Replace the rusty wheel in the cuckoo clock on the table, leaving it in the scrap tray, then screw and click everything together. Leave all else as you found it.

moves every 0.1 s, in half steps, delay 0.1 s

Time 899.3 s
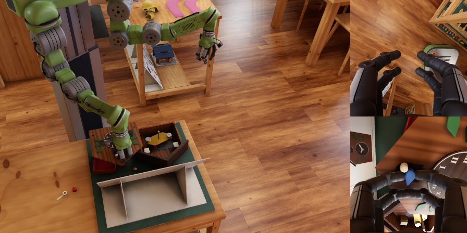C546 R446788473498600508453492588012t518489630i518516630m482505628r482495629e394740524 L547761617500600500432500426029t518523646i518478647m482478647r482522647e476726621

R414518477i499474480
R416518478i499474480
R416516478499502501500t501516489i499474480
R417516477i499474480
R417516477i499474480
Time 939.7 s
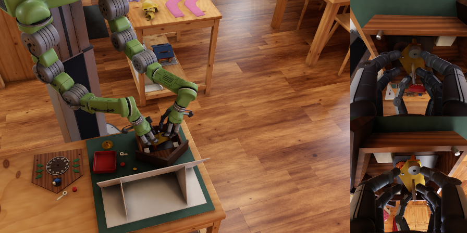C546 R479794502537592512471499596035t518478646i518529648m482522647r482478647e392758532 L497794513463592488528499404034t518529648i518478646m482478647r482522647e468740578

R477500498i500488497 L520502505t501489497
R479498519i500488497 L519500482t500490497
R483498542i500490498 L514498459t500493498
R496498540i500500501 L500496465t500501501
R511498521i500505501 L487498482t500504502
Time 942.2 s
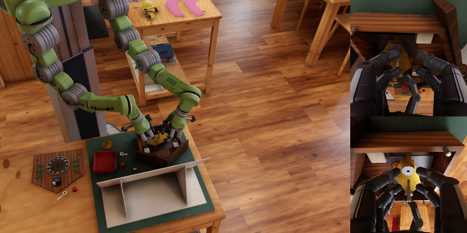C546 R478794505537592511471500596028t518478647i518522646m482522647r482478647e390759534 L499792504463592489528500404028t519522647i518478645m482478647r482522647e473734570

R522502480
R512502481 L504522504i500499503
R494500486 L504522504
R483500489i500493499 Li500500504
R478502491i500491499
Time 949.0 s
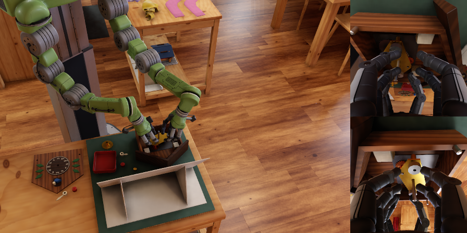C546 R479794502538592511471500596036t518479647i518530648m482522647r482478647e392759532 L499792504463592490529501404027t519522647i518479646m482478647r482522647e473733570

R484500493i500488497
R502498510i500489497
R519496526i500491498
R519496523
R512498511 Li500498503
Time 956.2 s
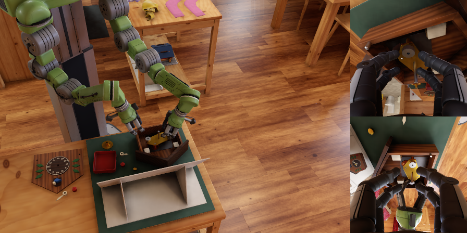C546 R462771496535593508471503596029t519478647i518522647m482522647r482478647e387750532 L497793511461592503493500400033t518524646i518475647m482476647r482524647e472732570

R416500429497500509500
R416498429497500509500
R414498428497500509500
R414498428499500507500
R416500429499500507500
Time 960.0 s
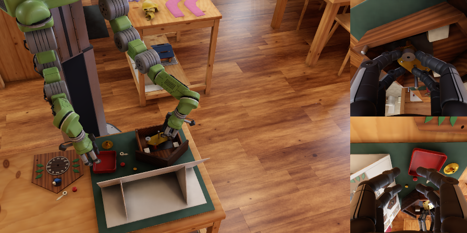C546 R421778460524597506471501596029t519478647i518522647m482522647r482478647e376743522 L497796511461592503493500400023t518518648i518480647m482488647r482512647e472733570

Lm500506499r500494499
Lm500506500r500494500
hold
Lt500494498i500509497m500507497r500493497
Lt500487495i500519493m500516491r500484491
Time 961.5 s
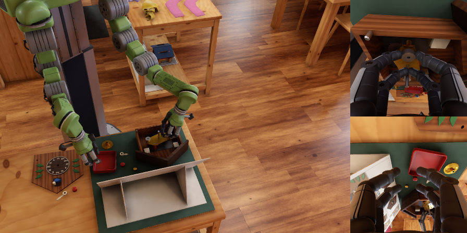C546 R421778460524597506471501596029t519478647i518522647m482522647r482478647e376743522 L497795510464592486536500407019t518517646i518482646m482494646r482506646e469742577

L500496500
L499494501
hold
hold
L499482501
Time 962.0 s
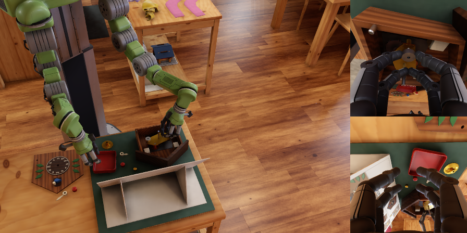C546 R421778460524597506471501596029t519478647i518522647m482522647r482478647e376743522 L497795510464592483543500410019t518517646i518482646m482494646r482506646e468744578

L496462502
L484436502499502499500
L466424504501506499500
L435438502501512499500t500491497i500513496m500511495r500489495
L405468501501516499500t500489496i500516494m500514493r500486493
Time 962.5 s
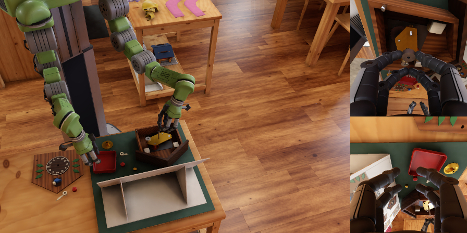C546 R422778460524597506471501596029t519478647i518522647m482522647r482478647e376743522 L490780509465592484540500408019t518517646i518482646m482494646r482506646e465740578

L388498502501518499500t500487495i500519493m500516492r500484492
L384516503501520499500t500486494i500521491m500519490r500481490
L386526505500518500500t500484493i500524489m500521488r500479488
L388528508500516500500t500486494i500521491m500518490r500482490
L390530509501516501500t500485494i500523490m500521489r500479489
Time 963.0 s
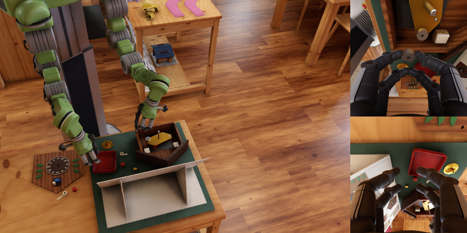C546 R421778460524597506471501596029t519478647i518522647m482522647r482478647e376743522 L461784510465593490525499403018t518517646i518482646m482495645r482505645e450747582

L391532508501516501500t500486494i500521491m500518490r500482490
L390532506500516500500t500485494i500523490m500521489r500479489
L390530506500518500500t500490496i500516494m500513493r500487493
L391526508501524501500t500488496i500518493m500516492r500484492
L394522507501530501500t500486494i500521491m500518490r500482490
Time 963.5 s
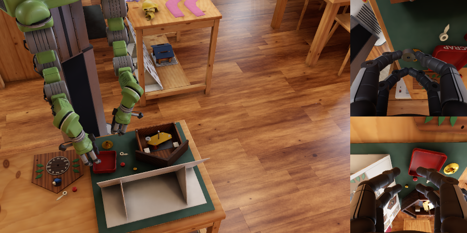C546 R421778460524597506471501596029t519478647i518522647m482522647r482478647e376743522 L432792510464593497508500400019t518517646i518482646m482495645r482505645e439753585

L405518504499534501500t500484494i500523490m500521489r500479489
L419514501499538504500t500483492i500526488m500523486r500477486
L432516499499538504500m500523487r500477487
L442524500500536503500
L459536503500526503500
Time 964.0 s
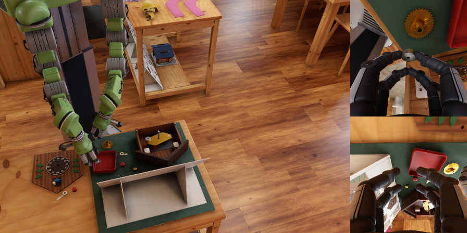C546 R421778460524597506471501596029t519478647i518522647m482522647r482478647e376743522 L411798510464593510476501403018t518516646i518482646m482495645r482505645e432753580

L476540502499516504500
L492536503
L500524503
L501510501t500486495i500522491m500519490r500481490
Lt500492497i500515494m500512494r500488494
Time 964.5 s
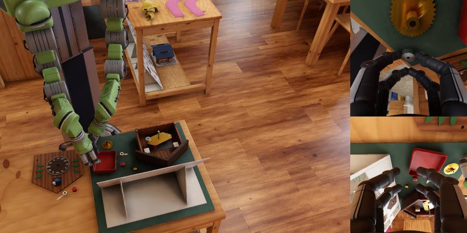C546 R421778460524597506471501596029t519478647i518522647m482522647r482478647e376743522 L408806510463592512469500405018t518516646i518482646m482495645r482505645e431755580

Lt500494498i500512496m500509496r500491496
L500500503t500491497i500514495m500512494r500488494
Lt500492497i500512496m500510495r500490495
L500502503t500497499i500504499m500504499r500496499
Lt500501500i500499500m500499500r500501500
Li500499500m500499500r500501500
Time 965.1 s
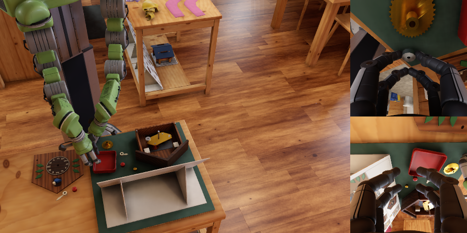C546 R421778460524597506471501596029t519478647i518522647m482522647r482478647e376743522 L408806510463592512469500405020t518518646i518482646m482494646r482506646e431755580

Lt500502500i500498500m500498500r500502500
L500500503t500502500i500497500m500498500r500502500
L500496503t500506500i500493500m500493500r500507500
L500480503t500510500i500489500m500485500r500515500
L500460503t500507500i500492500m500485500r500514500
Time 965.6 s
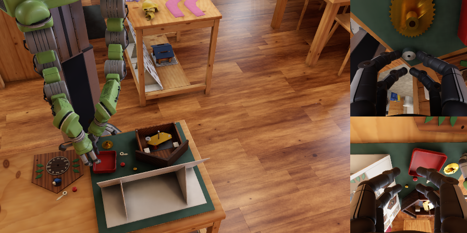C546 R421778460524597506471501596029t519478647i518522647m482522647r482478647e376743522 L408804510463592512469500405033t518524646i518475646m482487646r482513646e431754580

L506434503t500502500i500498500r500511500
L516418501500498500500t500497500i500503500
L538416497501496501500
L563428494502494504500i500503501
L586456493502490507500
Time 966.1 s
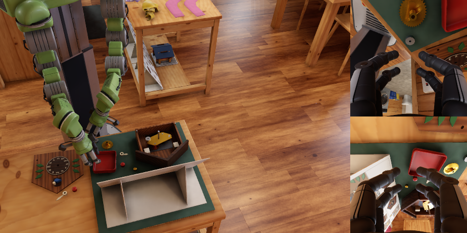C546 R421778460524597506471501596029t519478647i518522647m482522647r482478647e376743522 L416786509461592510472499404034t518525646i518475646m482476646r482524646e434746578

L599482491502490507500
L604496491503488506500
L606498490503488506500
Re501502499 L604498491502488507500e550466482
L604498491500490506500e555468480
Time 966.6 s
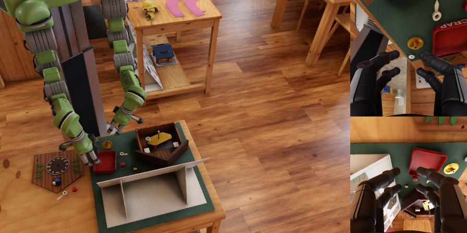C546 R421778460524597506471501596029t519478647i518522647m482522647r482478647e376743522 L443783507454588508482499402033t518525646i518476647m482476646r482524646e447739574

L606496493500488506500e557474477
L603500493502488504500e559478476
R500498503 L596508491502490504500
L583520493502492504500
L556530495500494503500
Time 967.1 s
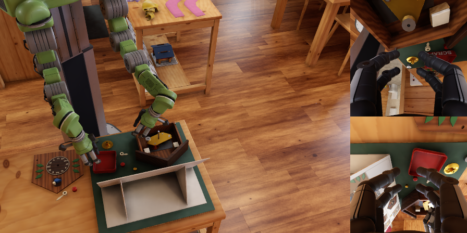C546 R421778460524597506471502596029t519478647i518522647m482522647r482478647e376744522 L468785504448585505491501400033t518525646i518476647m482476646r482524646e462733568

L530536501
L510526501499498499500
hold
hold
hold
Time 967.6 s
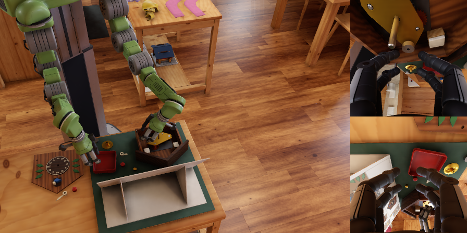C546 R421778460524597506471502596029t519478647i518522647m482522647r482478647e376744522 L472790504448585504493500400033t518525646i518476647m482476646r482524646e464734567

hold
L499510504
L499520504500498500500
L499522504
L500516503
L500510503
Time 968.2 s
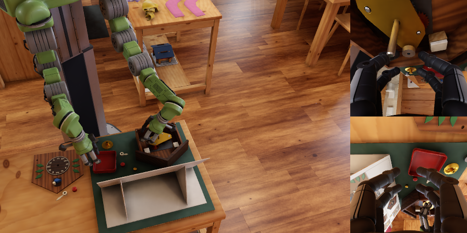C546 R421778460524597506471501596029t519478647i518522647m482522647r482478647e376744522 L472794504448585504494500400033t518525646i518476647m482476646r482524646e464736568

hold
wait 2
Lt500496501i500506500m500504501r500496501
hold
Lt500495500i500506500m500504500r500496500
Lt500494500i500506500m500506500r500494500
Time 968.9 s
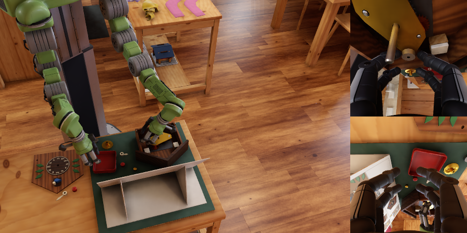C546 R421778460524597506471501596029t519478647i518522647m482522647r482478647e376744522 L472795504448585504494500400026t518522647i518479647m482478647r482522647e464737568

Lt500494500i500501500m500506500r500494500
Lt500494500m500505500
Lt500500499i500500499m500506500r500494500
Lm500506500r500494500
Lr500494500
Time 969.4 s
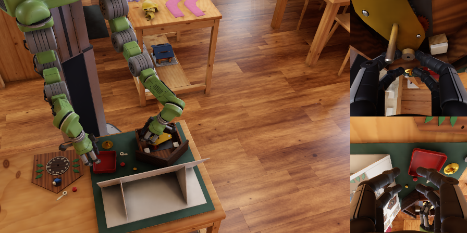C546 R421778460524597506471501596029t519478647i518522647m482522647r482478647e376744522 L472795504448585504494500400022t518518647i518480647m482486647r482514647e464737568

Lm500506500r500494500
Lm500506500r500494500
Lm500506500r500494500
Lt500495499i500507498m500506497r500494497
Lt500488496i500517494m500514492r500486492
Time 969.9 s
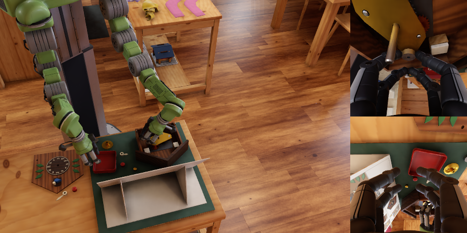C546 R421778460524597506471501596029t519478647i518522647m482522647r482478647e376744522 L472795504448585504494500400022t518519647i518480647m482493647r482507648e464737568

Lt500482493i500526489m500522486r500477486
Lt500482492i500526488m500523486r500477486
L500496503499494499500t500482492i500527488m500524486r500476486
L499496501497484500500t500482492
L500494500499472501500
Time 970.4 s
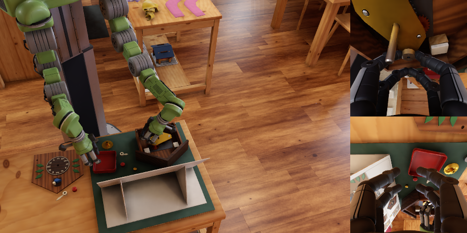C546 R421778460524597506471501596029t519478647i518522647m482522647r482478647e376744522 L472795504448586502497500400018t518516646i518483646m482495645r482505646e463739569

L500494500500466500500
L500494500500462500500
L500494500500462500500
L500494500500462500500
L499498501500462500500
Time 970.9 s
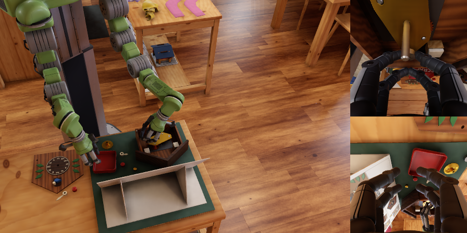C546 R421778460524597506471501596029t519478647i518522647m482522647r482478647e376744522 L472794503450585485528500404017t518516646i518483646m482495645r482505646e460747577

L499498501500470500500
L501496501500484500500
L501496501
hold
hold
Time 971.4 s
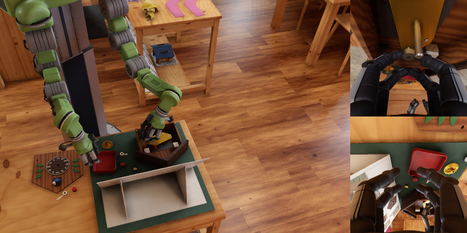C546 R421778460524597506471501596029t519478647i518522647m482522647r482478647e376744522 L473794502454586477545500410017t518516646i518483646m482495645r482505646e458750580

L499482504
L496466504499502499500
L479458511500512497500
L458460518501524496500
L444472524501534496500
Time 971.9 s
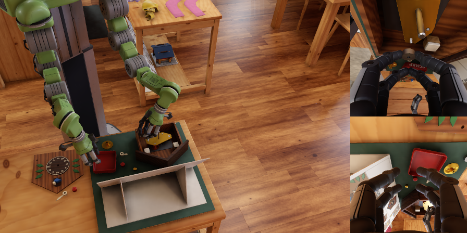C546 R421778460524597506471501596029t519478647i518522647m482522647r482478647e376744522 L470788504454586479540499408017t518516646i518483646m482495645r482505646e458749580

L439488530501540496500
L437498537501542499500
L440500540503542500500
L443500540501540501500
L447500536501540501500
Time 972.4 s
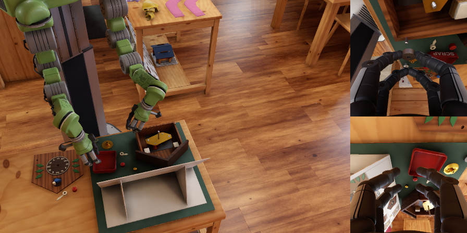C546 R421778460524597506471501596029t519478647i518522647m482522647r482478647e376744522 L454785512452588496506499400017t518516646i518483646m482495645r482505646e451745582

L450506533502540504500
L454516528503540506500
L464546524503534506500
L472570518500526506500
L483576512500516503500
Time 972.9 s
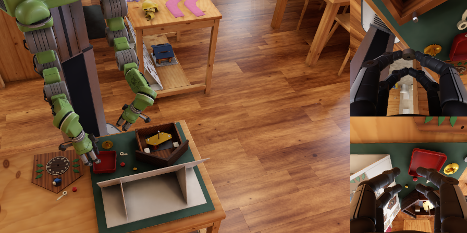C546 R421778460524597506471501596029t519478647i518522647m482522647r482478647e376744522 L442794520450585515471500404017t518516646i518483646m482495645r482505646e446743582

L493566507
L499546504
L500526503
L500510503
hold
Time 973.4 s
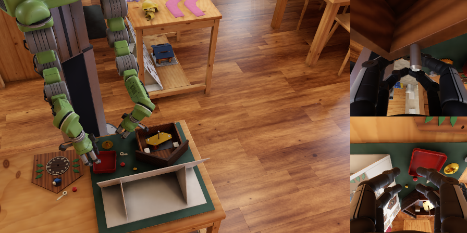C546 R421778460524597506471501596029t519478647i518522647m482522647r482478647e376744522 L441805520450585517469500405017t518516646i518483646m482495645r482505646e445749582

L500500503499500501500
hold
hold
Rt500498500i500502500m500503500r500497500 L499502501t500486494i500520492m500518490r500482490
R500500503t500492500i500508500m500508500r500492500 Lt500495498i500507498m500506497r500493497
Rt500487500i500513500m500513500r500487500 Lt500501500i500499500m500499500r500501500
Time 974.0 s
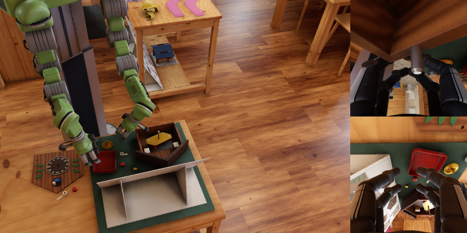C546 R421778460524597506471501596029t519477647i518522647m482522647r482478647e376744522 L441805520450585516469500405017t518516646i518483646m482495645r482505646e445749582

R499498501t500484500i500516500m500516500r500484500 Lt500501500m500499500r500501500
R499496501 L500500503t500501500i500498500m500499500r500502500
R503496506 L500496503t500502500i500497501m500498500r500502500
R529500522497496503500 L499480504t500505500i500494501m500493500r500507500
R556504542497494506500 L503462506t500509499i500490500m500485500r500516500
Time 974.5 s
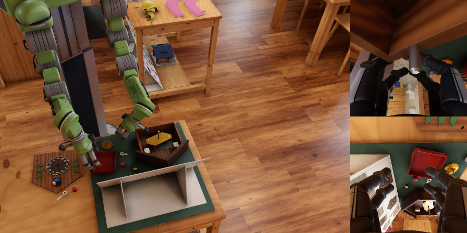C546 R422778460524597506471502596064t519460647i518539647m482540647r482461647e377744522 L441805520450585516469500405024t518520647i518480647m482492646r482508646e445749582

R578506557496492507500 L522452518498500496500t500506500i500494500m500485501
R590508565495490509500 L543450533498500493500t500502500i500498500
R595508568495488509500 L562458545497500492500t500498500i500502500
R597506569496488510500 L577468553497502489500i500502500
R595506568497490509500 L584480557497502489500r500501501
